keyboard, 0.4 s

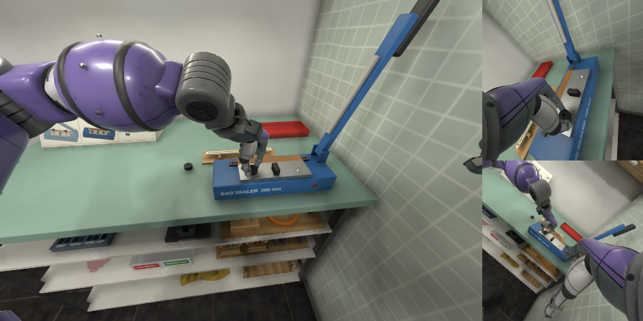R 217 77 47, 0 100 -1, -26 1 97, 96, tips 15 -12 123, 21 106 124, 4 106 125, -13 107 122. L 28 252 302, 0 100 -1, -62 -1 -78, 10, tips 15 -29 124, 15 -64 125, 6 -44 68, -10 -40 60. Base. Head 22 37. Camera 338, 0 61 80, 100 0 0

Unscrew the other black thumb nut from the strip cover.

L> d1 q48 x10 middle 0 0 -3 ring 0 0 -2
